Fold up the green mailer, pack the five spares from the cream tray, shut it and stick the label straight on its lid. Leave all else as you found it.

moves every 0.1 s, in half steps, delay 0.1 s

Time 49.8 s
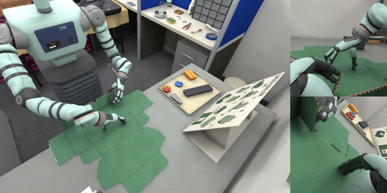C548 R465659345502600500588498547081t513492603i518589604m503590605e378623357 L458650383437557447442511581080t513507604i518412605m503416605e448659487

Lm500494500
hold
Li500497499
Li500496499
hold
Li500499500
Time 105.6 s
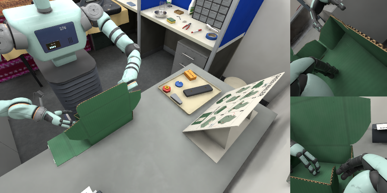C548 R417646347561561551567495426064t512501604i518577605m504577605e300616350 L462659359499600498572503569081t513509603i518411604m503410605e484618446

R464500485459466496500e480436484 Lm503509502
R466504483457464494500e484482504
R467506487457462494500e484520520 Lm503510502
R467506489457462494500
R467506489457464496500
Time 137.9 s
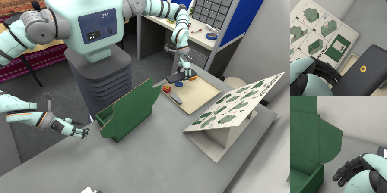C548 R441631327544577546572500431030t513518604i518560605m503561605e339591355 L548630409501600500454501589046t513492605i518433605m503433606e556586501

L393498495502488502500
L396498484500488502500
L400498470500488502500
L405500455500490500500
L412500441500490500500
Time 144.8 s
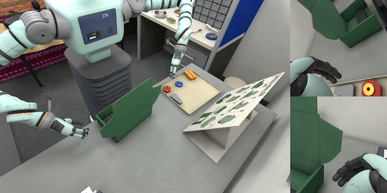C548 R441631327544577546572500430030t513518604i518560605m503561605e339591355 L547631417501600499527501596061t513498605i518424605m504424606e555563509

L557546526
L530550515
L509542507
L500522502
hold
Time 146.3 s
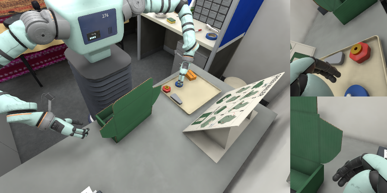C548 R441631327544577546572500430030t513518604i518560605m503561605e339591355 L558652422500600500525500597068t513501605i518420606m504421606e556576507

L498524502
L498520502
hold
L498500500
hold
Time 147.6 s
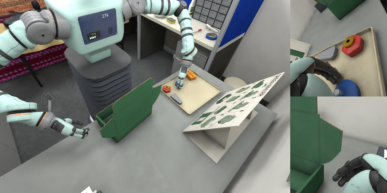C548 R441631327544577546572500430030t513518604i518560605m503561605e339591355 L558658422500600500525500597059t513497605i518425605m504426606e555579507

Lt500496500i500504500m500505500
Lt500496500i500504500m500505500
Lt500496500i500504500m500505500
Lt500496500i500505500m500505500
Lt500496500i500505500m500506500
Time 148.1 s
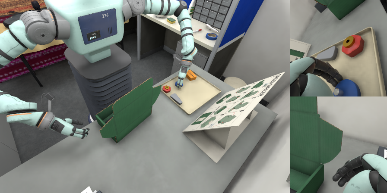C548 R441631327544577546572500430030t513518604i518560605m503561605e339591355 L558658422500600500525500597047t513492605i518431605m504433606e555579507

Lt500501500i500505500m500500499
Li500505500
L500498502t500496500i500502500m500503499
Lt501484498i500507498m500507499
Lt501475496i500513497m500509498
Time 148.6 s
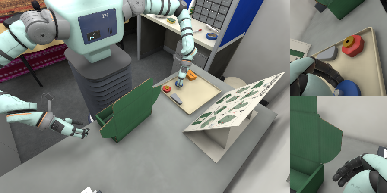C548 R441631327544577546572500430030t513518604i518560605m503561605e339591355 L558658422500600500525500597044t513492605i518436606m504436605e555579507

Lt501473495i500515497m500509498
L498488502i499516497m500511498
L498470502
L498450500
L500436500t502473494
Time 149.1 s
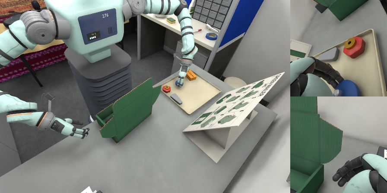C548 R441631327544577546572500430030t513518604i518560605m503561605e339591355 L558654422500600500525500597041t513490605i518437605m503437606e555575508

L496422500e501448506
L490406497
L471414489500502498500
L437442474500504498500
L414470464498506496500
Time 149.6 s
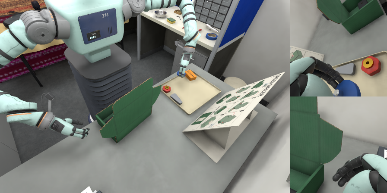C548 R441631327544577546572500430030t513518604i518560605m503561605e339591355 L553633420502600500526500597041t513490605i517437605m503436606e555563509

L403488459498506496500
L401494458498506496500
L403496455498506496500
L406498449498504496500
L412498443498504496500
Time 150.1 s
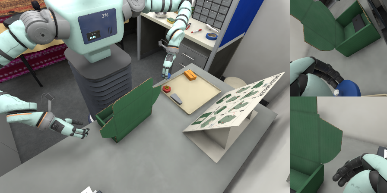C548 R441631327544577546572500430030t513518604i518560605m503561605e339591355 L527631407506600498531500595041t513490605i517437605m503436606e560575494

L417498434498504496500
L424500425
L433500418498502498500
L439500416498504498500
L441500415498504498500
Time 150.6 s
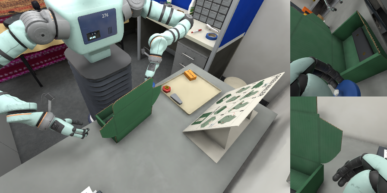C548 R441631327544577546572500431030t513518604i518560605m503561605e339591355 L506631386509600497534500594041t513490605i517437605m503436606e557588462

L443500413498502498500
L443500413498502498500
L443500413498504498500
L445500413498504496500
L445500413
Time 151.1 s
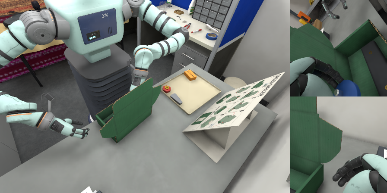C548 R441631327544577546572500430030t513518604i518560605m503561605e339590355 L489632361511599496537499593041t513490605i517437605m503436606e544591434

L447508417498502498500
L452518424m500511496
L464534445
L485554475496500500500
L500566496
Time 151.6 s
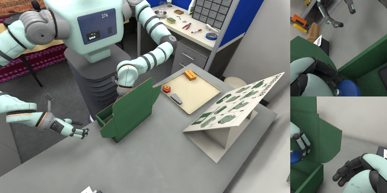C548 R441631327544577546572500430030t513518604i518560605m503561605e339590355 L476639341513599496538499592041t513490605i517437605m503436605e528594421

L504568504
L504558504
L502544502
L500530502
L500522504
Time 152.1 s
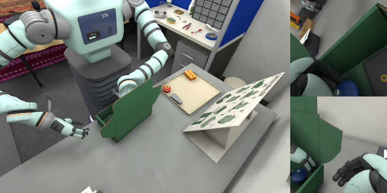C548 R441631327544577546572500431030t513518604i518560605m503561605e339590355 L477655341513599495538500592041t513490605i517437605m503437605e524602423

L502514504
hold
hold
Lt501474495
hold
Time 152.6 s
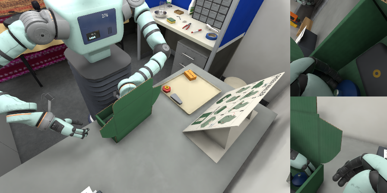C548 R441631327544577546572500431030t513518604i518560605m503561605e339590355 L477658341513599495538500592041t513490605i517437605m503437605e524603423

Lt500487499i500508499m501506499
Lt500499500i500500501m500501500
L500498502t500501500i500499500m500499500
Lt500501500i500498500m500498500
Lt500501500i500498500m500498500
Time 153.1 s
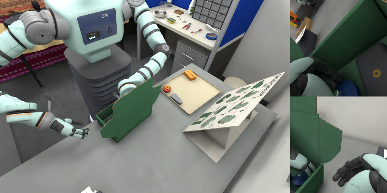C548 R441631327544577546572500430030t513518604i518560605m503561605e339590355 L477658341513599495538500592045t513493605i517435606m503435606e524603423

Lt500502500i500497500m500497500
Lt500504500i500493500m500493500
Lt500502500
hold
Lt500499500
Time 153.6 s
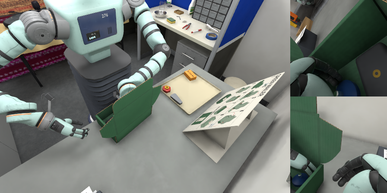C548 R441631327544577546572500430030t513518604i518560605m503561605e339590355 L477658341513599495538500592055t513495605i517428606m503428606e524603423

L500482502
L500460502
L500440504t500499500
L500426502
L503422508
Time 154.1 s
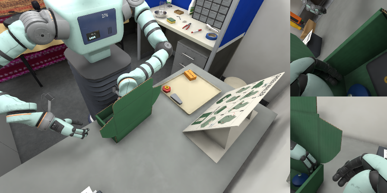C548 R441631327544577546572500431030t513518604i518560605m503561605e339590355 L477646341513599495538500592054t513494605i517427606m503427606e527598422

L510422519500496500500
L524438542500488500500
L543466568500480502500
L555486585500476502500e560498560
L557492591500474502500
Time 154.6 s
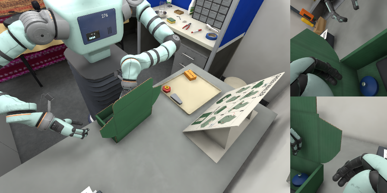C548 R441631327545577546572500431030t513518604i518560605m503561605e339590355 L485633354512599495526502597054t513494605i517427606m503427606e540593431

L555494591500474504500
L555494591500474504500
L555494591502472502500
L555494591502472502500
L557496591500474502500
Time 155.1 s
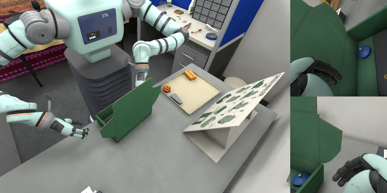C548 R441631327545577546572500430030t513518604i518560605m503561605e339591355 L501632379510599497500503600054t513494605i517427606m503427606e552594453

L557496591500474502500
L559494589502468504500
L563494584502462504500
L563496570500456504500
L560498552500452504500
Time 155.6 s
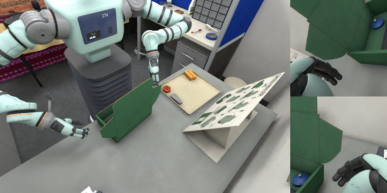C548 R441631327545577546572500430030t513518604i518560605m503561605e339591355 L517630401507600499468503595054t513494605i517427606m503427606e559589478

L552498535500450504500
L548498521498448504500
L546498513498448504500
L543500512500450504500
L541512512500452504500
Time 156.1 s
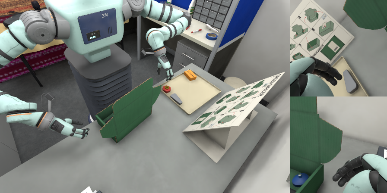C548 R441631327544577546572500430030t513518604i518560605m503561605e339591355 L531630407502600500427501569054t513494605i517427606m503427606e559587482

L537534512498456502500
L525548510498468502500
L511548505500486500500
L504534504
L500514502500500500500
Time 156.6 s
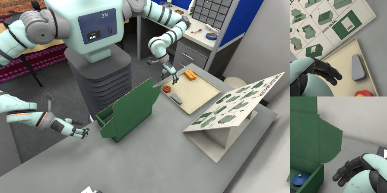C548 R441631327544577546572500430030t513518604i518560605m503561605e339591355 L537641408500600500413500550054t513494605i517427606m503427606e557593483

hold
hold
hold
L500500502500508500500t500502500i500498500m500498500
L500506502500516500500
L500508504500520500500
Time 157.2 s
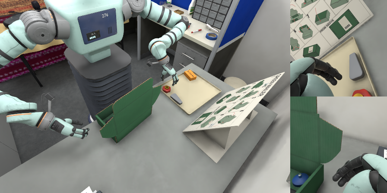C548 R441631327544577546572500431030t513518604i518560605m503561605e339591355 L537643408500600500416500555057t513495605i517426606m503426606e557593485

L500508504498522500500
L500510504498522500500
L500510502500522500500
L500508502500524500500
L500508502500524500500
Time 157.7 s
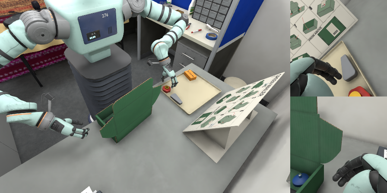C548 R441631327544577546572500430030t513518604i518560605m503561605e339591355 L537646409500600500430500572058t513496605i517425606m503426606e557590490

L500510502498522500500
L498510504498522500500
L500512504500522500500
L500514502500520500500
L500522502500514500500
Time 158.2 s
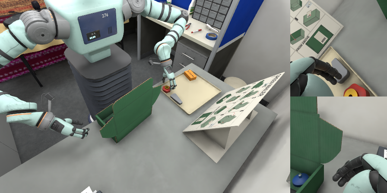C548 R441631327544577546572500430030t513518604i518560605m503561605e339591355 L537650409500600500447500585058t513496605i517425606m503426606e557588494

L500528502
L498530502
L498524502
L500512502
L498502502
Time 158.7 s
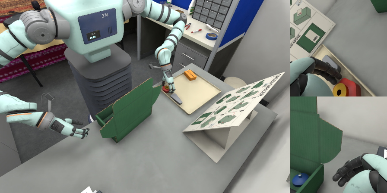C548 R441631327544577546572500430030t513518604i518560605m503561605e339591355 L537657409500600500449500586058t513496605i517425606m503426606e556592494

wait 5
L500496500
hold
hold
hold
Lt500496500i500502500m500505500
hold
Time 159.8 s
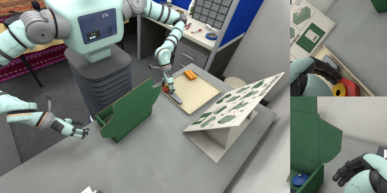C548 R441631327544577546572500430030t513518604i518560605m503561605e339591355 L537657409500600500449500586058t513496605i517425606m503426606e556592494

Lm500505500
Lt500496500i500502500m500505500
Lm500506500
Lt500497500i500502500m500506500
Lt500501500i500502500m500501500
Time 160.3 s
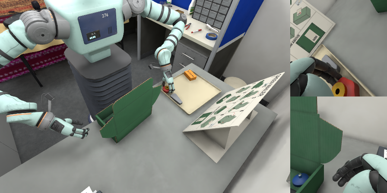C548 R441631327544577546572500430030t513518604i518560605m503561605e339591355 L537657409500600500449500586047t513491605i517428606m503434606e556592494

hold
Li500503499
hold
Li500504500
Li500505500
hold
Lt500496500i500502500m500503499
Lt500485498i500507499m501506498
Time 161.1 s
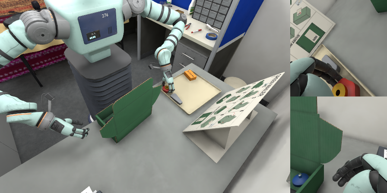C548 R441631327544577546572500430030t513518604i518560605m503561605e339591355 L537657409500600500449500586045t513493605i517435605m503435606e556592494

Lt501476496i500512498m501508498
L500488502t502475495i500515497m500508498
L500472502t502474495i499517497m500511498
L498456502i499517496e512468499
L498442502
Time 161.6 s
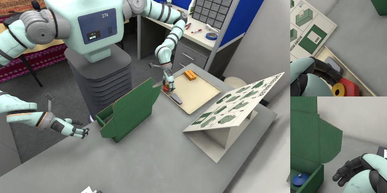C548 R441631327544577546572500430030t513518604i518560605m503561605e339591355 L537652409500600500449500586041t513489605i518436605m503436605e557589494

L498426500500502500500
L496410500
L486416497500510500500
L469440495500522498500
L457464492502530496500
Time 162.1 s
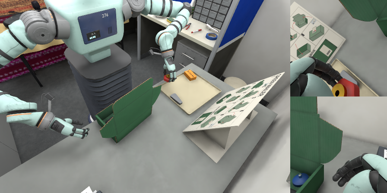C548 R441631327544577546572500430030t513518604i518560605m503561605e339591355 L533632408501600500457501590040t513490605i518437605m503437606e560576493

L453484491501534494500
L452496487499536494500
L450498483500536496500
L449498473500534496500
L448500459500534496500
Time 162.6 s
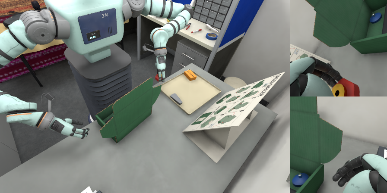C548 R441631327544577546572500430030t513518604i518560605m503561605e339591355 L520631403507600499489502599040t513490605i518437605m503437606e561580485

L448500441502534496500
L446500425500532496500
L449502415500528496500
L453502412500526496500
L453500412498524496500e474506404
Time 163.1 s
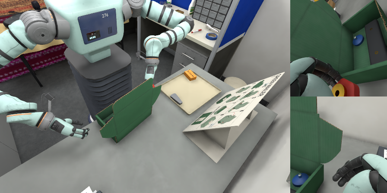C548 R441631327544577546572500430030t513518604i518560605m503561605e339590355 L506632381511599498519500598040t513490605i518437605m503437606e557586459

L455500412498524496500
L458508418498522498500
L463522427498520498500
L475540448498514498500
L490554479498506498500
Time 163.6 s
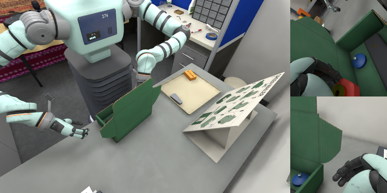C548 R441631327544577546572500430030t513518604i518560605m503561605e339590355 L495638359513599496538499593040t513490605i518437605m503437606e547589439

L500562498
L502564504
L500554504
L500538504
L500526502
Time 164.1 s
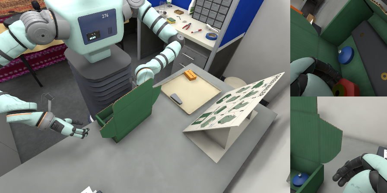C548 R441631327544577546572500430030t513518604i518560605m503561605e339591355 L495654359513599495538500592040t513490605i518437605m503437606e544599440

L500520502
L502512502
L500504504
hold
hold
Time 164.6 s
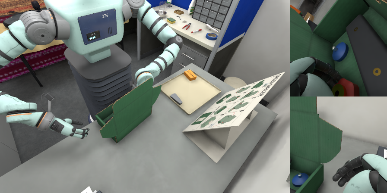C548 R441631327544577546572500431030t513518604i518560605m503561605e339591355 L495657359513599495538500592040t513490605i518437605m503437606e543601441

hold
hold
hold
L502498504
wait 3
Lt501486499i499508499m501505499
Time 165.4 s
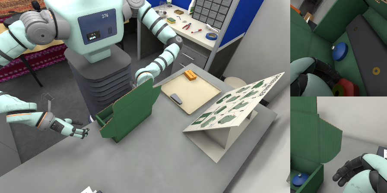C548 R441631327544577546572500430030t513518604i518560605m503561605e339591355 L495657359513599495538500592040t513490605i518437605m503437606e543601441

Lt500499500i500501500m500501500
Lt500501500i500499500m500499500
Lt500501500i500498500m500498500
Lt500501500i500498500m500498500
Lt500502500i500498500m500497500
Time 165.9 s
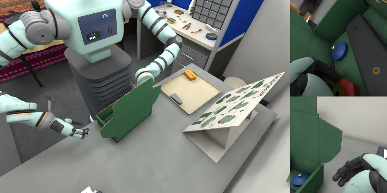C548 R441631327544577546572500431030t513518604i518560605m503561605e339591355 L495657359513599495538500592046t513493605i518434605m503434606e543601441

Lt500505500i500493500m500492500
Lt500503500i500494500
Lt499500500m500496499
Lm500498499
L500484502
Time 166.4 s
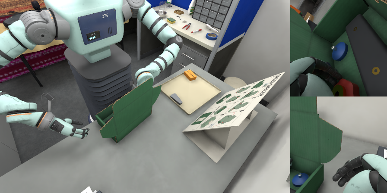C548 R441631327544577546572500430030t513518604i518560605m503561605e339591355 L495657359513599495538500592055t513495605i518428605m503428605e543601441

L500460502t500499500
L500438502m500499500
L500426502
L503422510500498502500
L510424523500496502500
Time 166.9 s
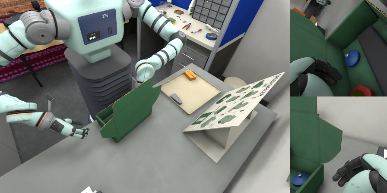C548 R441631327544577546572500431030t513518604i518560605m503561605e339591355 L495641360513599494538500593055t512494605i518428605m503427605e547592440

L523442548502492504500
L536466575503486508500m500501500
L543484592503480510500
L548490598503480508500
L550490595503480508500
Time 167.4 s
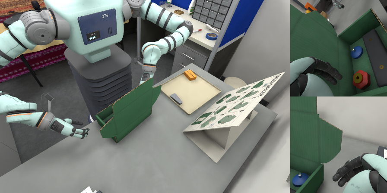C548 R441631327544577546572500431030t513518604i518560605m503561605e339591355 L505632379507600497525501597054t512494605i518428605m503427605e557586459

L550492593503478510500
L559492585503472508500
L575492567503462508500
L586496538503456506500
L589498505502452504500
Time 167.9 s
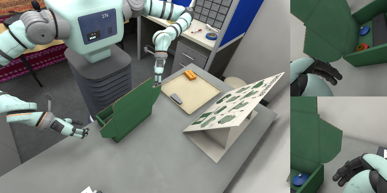C548 R441631327545577546572500430030t513518604i518560605m503561605e339591355 L524631398500600499494501600054t512494605i518428605m503428605e561579485

L589498481502450502500
L587498469502450500500
L579512468500452498500
L567534471500458498500
L548548481500472498500
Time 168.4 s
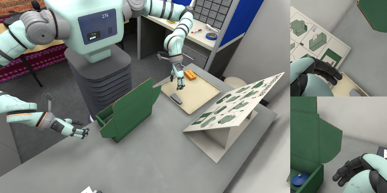C548 R441631327544577546572500430030t513518604i518560605m503561605e339591355 L546634391499600501450499587054t512494605i518428605m503428605e561581481

L523550492500486496500
L504538500e495520492
L498516502498500498500
hold
hold
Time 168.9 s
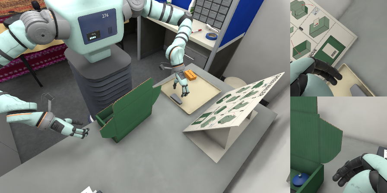C548 R441631327544577546572500431030t513518604i518560605m503561605e339591355 L549642390500600500445500584054t512494605i518428605m503428605e560585480

hold
L500506502t500506500i500493500m500493500
L500514502t500512500i500488500m500488500
L498518502t500515498i500487499m500484500
L498522502500498500500i500492499
L498522502i500494499
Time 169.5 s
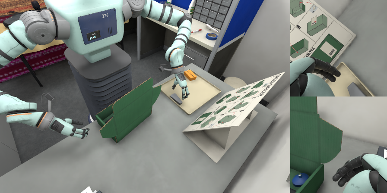C548 R441631327544577546572500430030t513518604i518560605m503561605e339591355 L549646390500600500445500584081t512508604i518415605m503414605e559588479

L498522502
L500520502
L500516502
L500512502
L498512502
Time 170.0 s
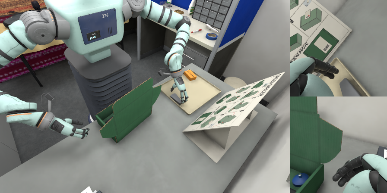C548 R441631327544577546572500430030t513518604i518560605m503561605e339591355 L549652390500600500445500583081t512510603i518411604m503410605e558592479

L498512502
L500510502
L500510502
L498510502
L498508502
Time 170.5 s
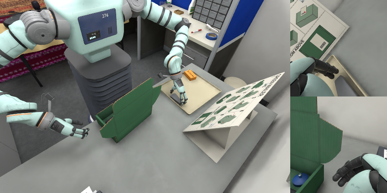C548 R441631327544577546572500430030t513518604i518560605m503561605e339591355 L549656390500600500445500583081t512510603i518411604m503410605e557594479

L500506502
hold
hold
L498498502
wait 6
Lt500490501i500505501m500505500
hold
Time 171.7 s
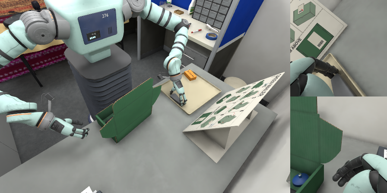C548 R441631327544577546572500430030t513518604i518560605m503561605e339591355 L549658390500600500445500583081t512510603i518411604m503410605e557595479

Lt500491501i500506501m500505500
Lt500497501i500502501m500501500
Lt500488501i499508502m500504500
Lt501477501i499515503m500507501
Lt501470499i499520502m500510500
